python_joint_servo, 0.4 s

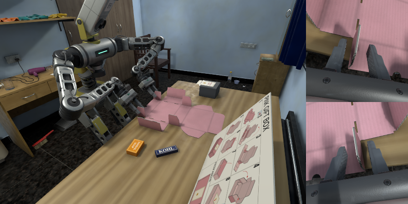R joints 57 38 -94 133 8 -93 96, 396 -94 43, 73 3 -68, -1 -100 -6, 36. L joints 89 34 -127 134 16 -81 121, 399 111 44, 73 -6 -69, -3 -100 6, 36. Torso joints 359. Base. Camera 835 -734 528, -42 76 -49, 89 45 -6
right.servo_j([0.993, 0.660, -1.637, 2.316, 0.133, -1.615, 1.683])
right.gripper.move(0.036)
left.servo_j([1.560, 0.593, -2.208, 2.343, 0.276, -1.415, 2.111])
left.gripper.move(0.036)
torso.move(0.359)
base.move(0.000, 0.000, 0.000)

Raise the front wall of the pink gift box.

right.servo_j([0.975, 0.652, -1.670, 2.314, 0.042, -1.648, 1.688])
left.servo_j([1.530, 0.571, -2.235, 2.343, 0.198, -1.495, 2.139])
